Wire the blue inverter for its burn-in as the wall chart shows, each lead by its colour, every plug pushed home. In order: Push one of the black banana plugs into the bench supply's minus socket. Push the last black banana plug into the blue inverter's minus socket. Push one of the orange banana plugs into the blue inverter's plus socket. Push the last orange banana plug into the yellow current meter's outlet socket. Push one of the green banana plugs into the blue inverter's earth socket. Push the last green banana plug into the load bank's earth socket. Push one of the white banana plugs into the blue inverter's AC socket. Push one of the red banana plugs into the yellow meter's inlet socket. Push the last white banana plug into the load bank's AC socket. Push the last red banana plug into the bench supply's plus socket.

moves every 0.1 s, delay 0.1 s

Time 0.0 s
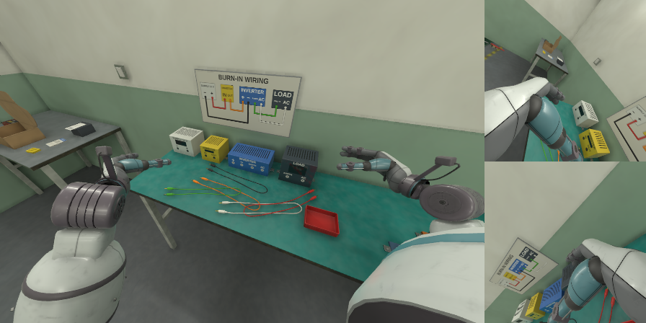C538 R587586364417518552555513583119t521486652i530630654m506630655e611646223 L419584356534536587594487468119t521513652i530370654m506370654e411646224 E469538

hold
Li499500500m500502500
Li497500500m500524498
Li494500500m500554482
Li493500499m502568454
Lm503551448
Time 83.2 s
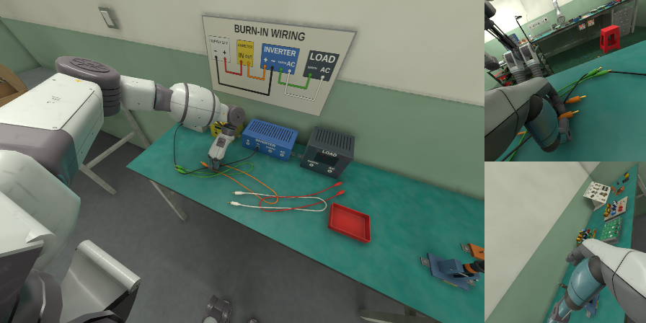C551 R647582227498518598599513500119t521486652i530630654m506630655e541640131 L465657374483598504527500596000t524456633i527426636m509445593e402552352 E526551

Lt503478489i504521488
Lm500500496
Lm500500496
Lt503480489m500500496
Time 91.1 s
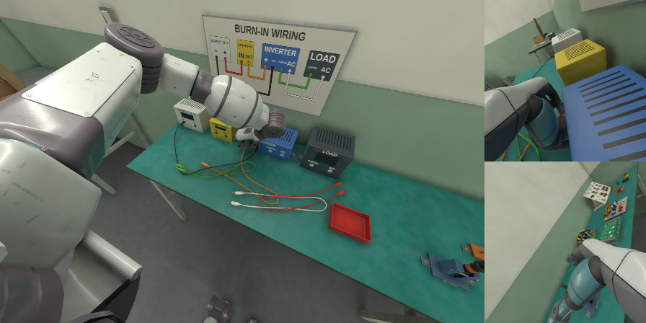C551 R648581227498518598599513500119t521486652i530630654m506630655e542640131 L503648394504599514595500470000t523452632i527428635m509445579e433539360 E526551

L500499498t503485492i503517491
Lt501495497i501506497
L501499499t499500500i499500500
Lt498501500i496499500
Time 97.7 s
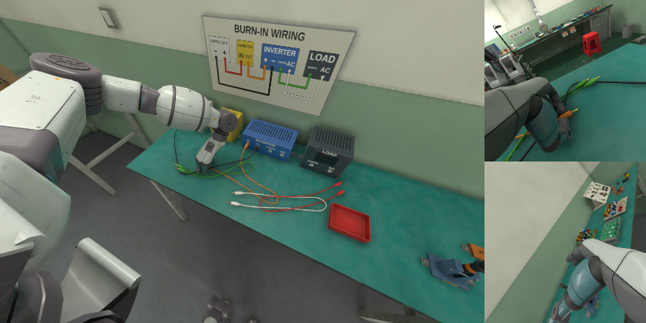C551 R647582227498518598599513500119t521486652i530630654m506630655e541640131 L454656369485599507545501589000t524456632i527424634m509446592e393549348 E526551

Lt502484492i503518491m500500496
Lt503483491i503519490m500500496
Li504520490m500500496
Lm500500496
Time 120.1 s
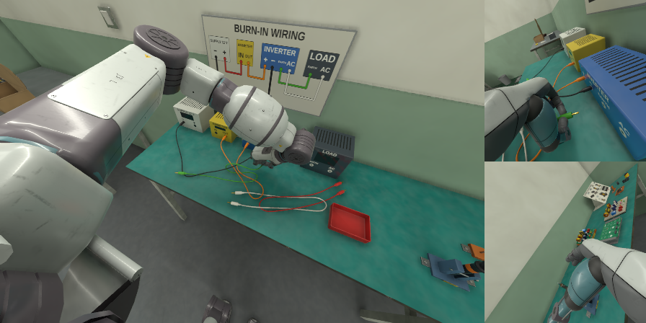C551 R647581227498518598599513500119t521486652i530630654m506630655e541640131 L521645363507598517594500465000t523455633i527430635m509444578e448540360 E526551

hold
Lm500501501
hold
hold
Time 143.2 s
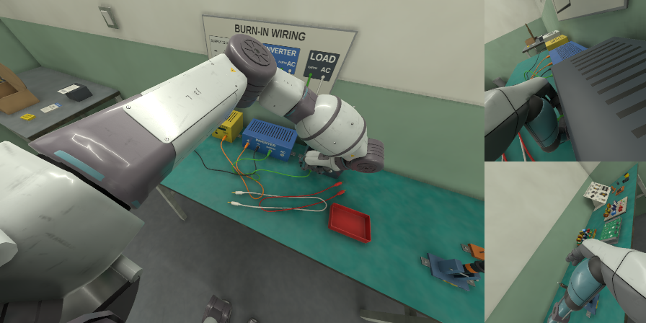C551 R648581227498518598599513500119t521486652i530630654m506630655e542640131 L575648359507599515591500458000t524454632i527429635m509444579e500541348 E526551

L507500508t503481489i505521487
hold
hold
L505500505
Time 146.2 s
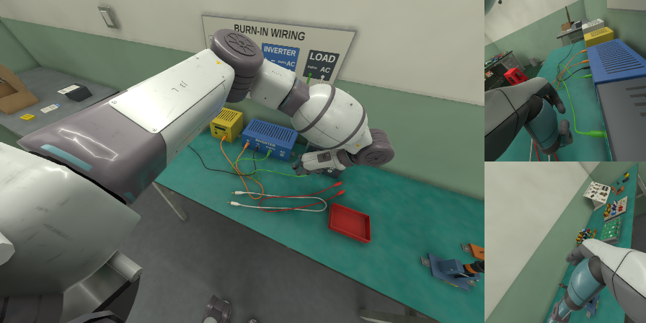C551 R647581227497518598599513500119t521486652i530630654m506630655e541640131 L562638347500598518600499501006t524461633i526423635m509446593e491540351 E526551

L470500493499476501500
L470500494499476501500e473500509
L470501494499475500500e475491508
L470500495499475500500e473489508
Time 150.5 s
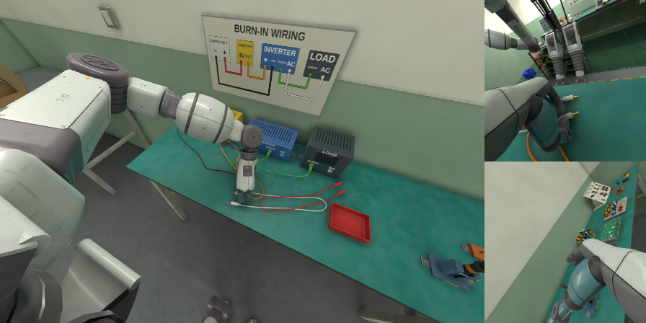C551 R647581227497518598599513500119t521486652i530630654m506630655e541640131 L497656333489599499489500599000t524456633i527428635m509446593e407551353 E526551

Lt502490495i502510494m500500497
Lt503482490i504517489m500501496
Lt503480489i504519488
Lt502479489i504520488m500500496
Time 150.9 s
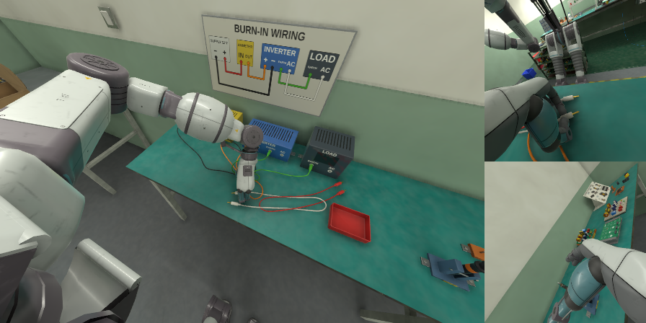C551 R647581227497518598599513500119t521486652i530630654m506630655e541640131 L497656333489599499489500599000t525456632i527429635m509446591e407551353 E526551

Lm500500496
Li504521487m500500496
L500498500m500500496
L500494500
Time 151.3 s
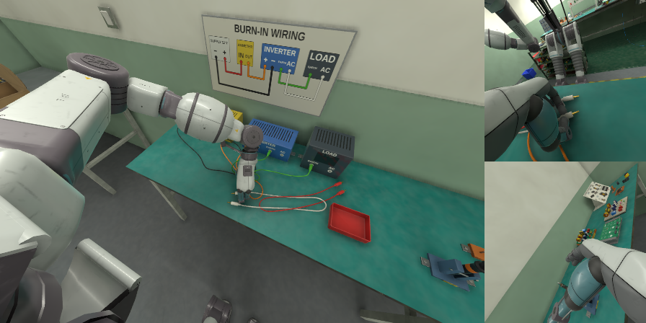C551 R647581227498518598599513500119t521486652i530630654m506630655e541640131 L497656333489599499489500599000t525454633i528429636m509446586e407551353 E526551

L500489500500501500500m500500496
L501486500500503500500
L501485501500508500500m500499497
L502486501499512500500
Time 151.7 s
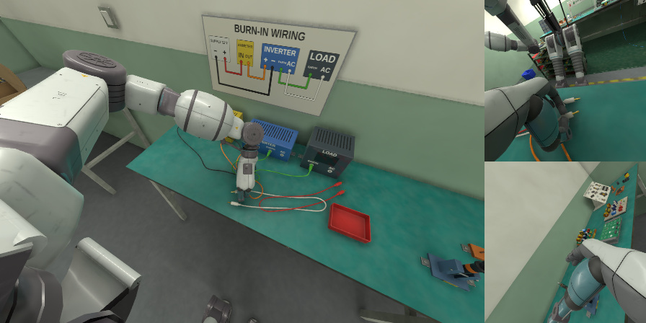C551 R647581227497518598599513500119t521486652i530630654m506630655e541640131 L497652333489599499491500600000t525455633i528429636m509446581e407549353 E526551

L504486502499516501500
L506485503500518501500m500499498
L508485504501520501500e528487508
L509487505501520502500e530487508
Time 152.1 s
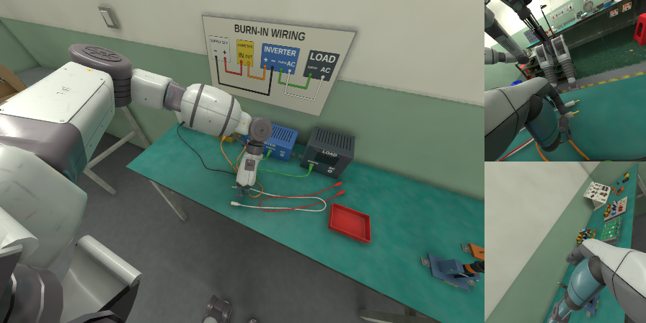C551 R647581227498518598599513500119t521486652i530630654m506630655e541640131 L498646334489599501512500599000t525455633i528429636m509445580e412546355 E526551

L511488506500520502500
L513491507500520501500
L514493508500520501500
L515495509501520501500
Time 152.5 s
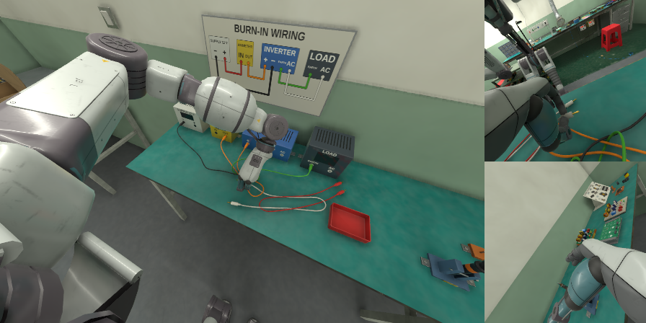C551 R647581227498518598599513500119t521486652i530630654m506630655e541640131 L502641336489599505540500592000t525455633i528429636m509444578e424542358 E526551

L515496509501520501500
L515497508501520501500
L515497508501520501500
L515498508501520501500
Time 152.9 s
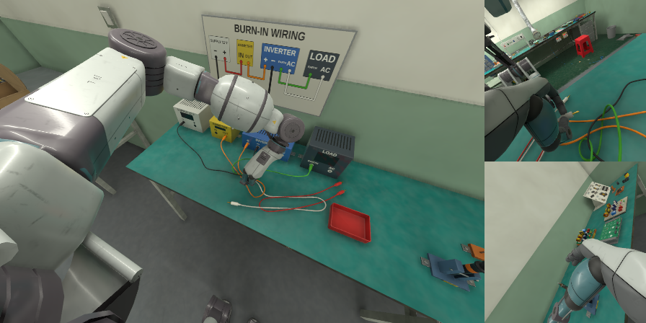C551 R647581227498518598599513500119t521486652i530630654m506630655e541640131 L508639340489599508565501576000t525455633i528429636m509444578e436541360 E526551

L515499509501520501500e528493500
L515500509502520501500
L515500509502520500500
L514502508501520500500
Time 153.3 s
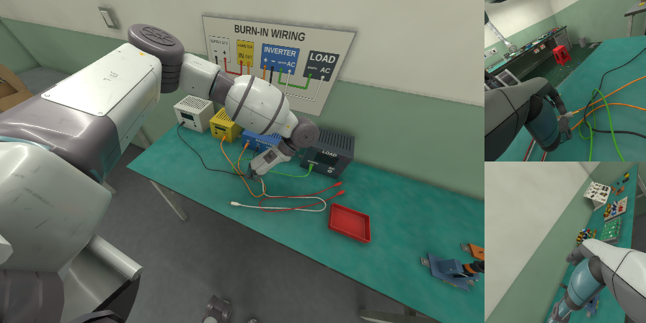C551 R648582227498518598599513500119t521486652i530630654m506630655e541641131 L515639345491599512584501554000t525455633i528429636m509444578e447539360 E526551

L514501509501520500500
L514502509502520500500
L514503509502520500500
L514503508501520500500
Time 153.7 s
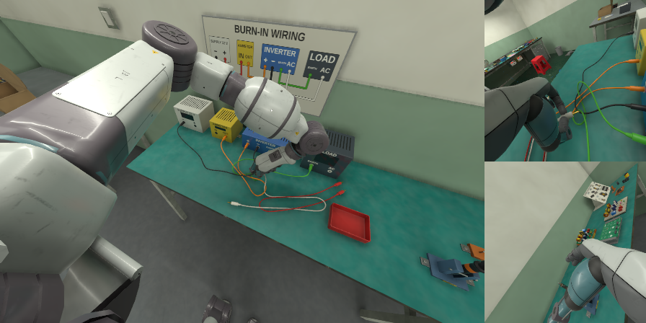C551 R648582227498518598599513500119t521486652i530630654m506630655e541641131 L521639348495599515596500528000t525455633i528429636m509444578e455537360 E526551

L514504508501519500500e516493498
L514505508501519500500
L514505508502520500500
L514505508502520500500
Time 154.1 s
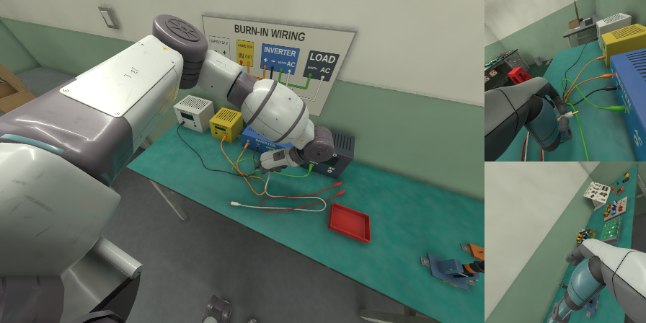C551 R647582227498518598599513500119t521486652i530630654m506630655e541641131 L527641352500599517600500500000t525455633i528429636m509444578e461535359 E526551

L512506508501518500500
L509506506501516499500
L508505505501512499500
L507504505501509499500
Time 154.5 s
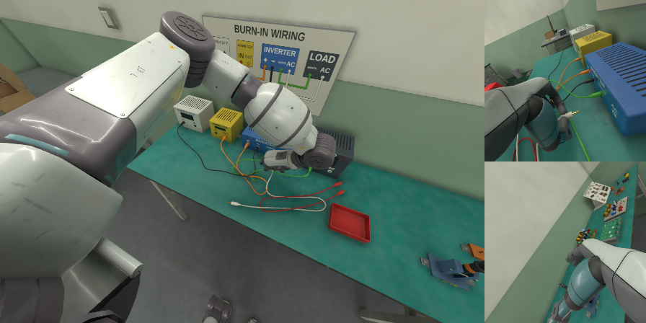C551 R647582227498518598599513500119t521486652i530630654m506630655e541641131 L532644355504598518596501473000t525455633i528429636m509444578e465534359 E526551

L506504504500505500500
L505503503500502500500
hold
hold
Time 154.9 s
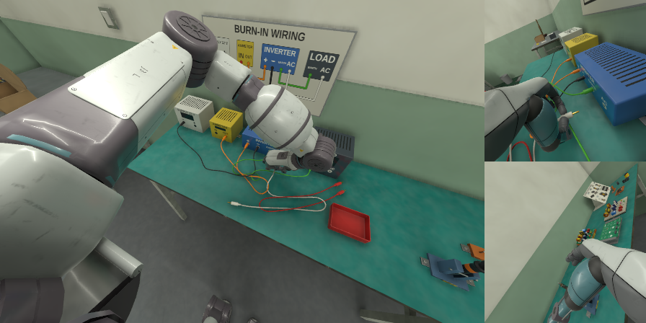C551 R647582227498518598599513500119t521486652i530630654m506630655e541641131 L535645357506598518594501465000t525455633i528429636m509444578e466534358 E526551

hold
L500500500
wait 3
L502502504500501500500
L504504509i504521486
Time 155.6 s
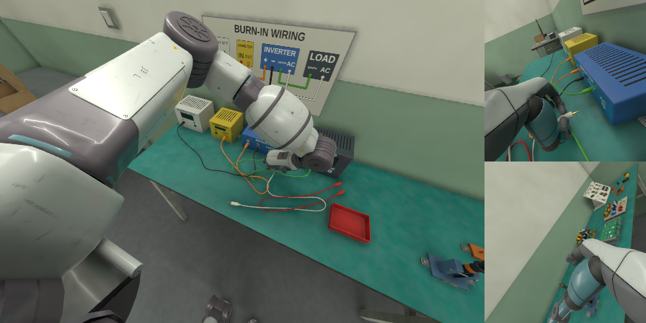C551 R647582227497518598599513500119t521486652i530630654m506630655e541641131 L535645357506598518594500465000t525455633i528429636m509444578e467534358 E526551

L507506515500502500500
L509506519500502500500
L509504519500502500500
L509503517500502500500
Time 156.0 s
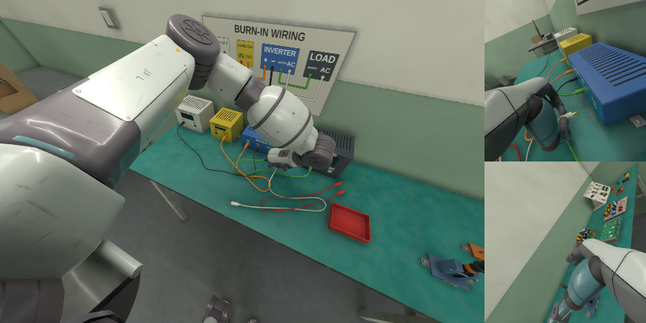C551 R647582227498518598599513500119t521486652i530630654m506630655e541641131 L538648363506598517593500463000t524455633i527429636m509444578e468535358 E526551

L507501513
L505500509
L503500507
L502500506
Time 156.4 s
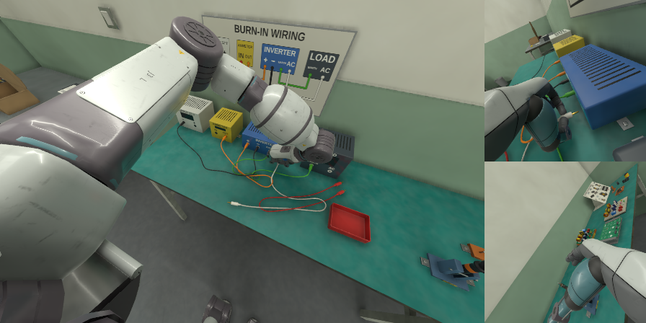C551 R647582227498518598599513500119t521486652i530630654m506630655e541641131 L541648369506598517592501461000t524455633i527429636m509444578e469536358 E526551

L502500505
L502500505
L502500504
L502500503
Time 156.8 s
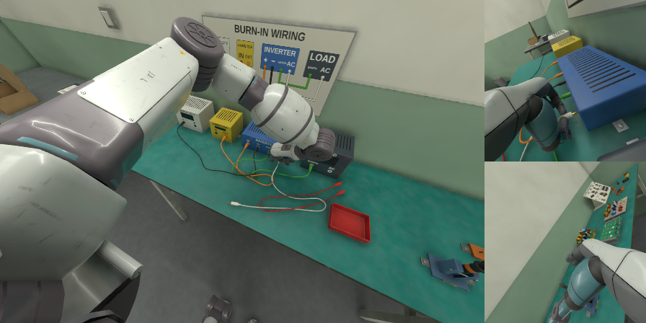C551 R647582227498518598599513500119t521486652i530630654m506630655e541641131 L541648371507598517592500461000t524455633i527429636m509444578e470536358 E526551

hold
hold
hold
L501500502
L502500503
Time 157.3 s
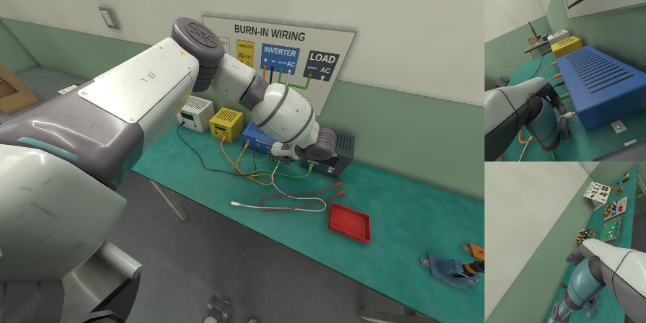C551 R648582227498518598599513500119t521486652i530630654m506630655e541641131 L542648372507598517592500461000t524454633i527429636m509444578e470536358 E526551

L503500504
L504500505
L505500505
L505500505
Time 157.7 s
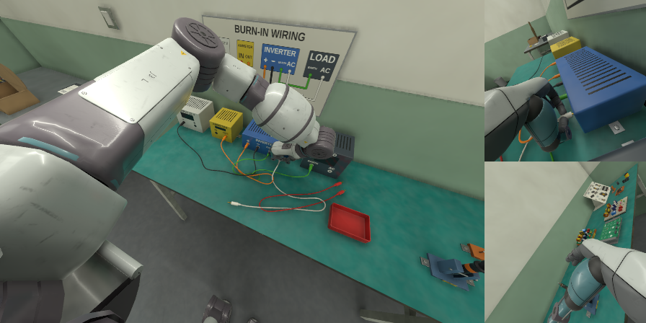C551 R648582227498518598599513500119t521486652i530630654m506630655e541641131 L543648373507598517592500461000t524454633i527429636m509444578e470537358 E526551

L505500505
L506500505i505522485
L506500506
L507500506
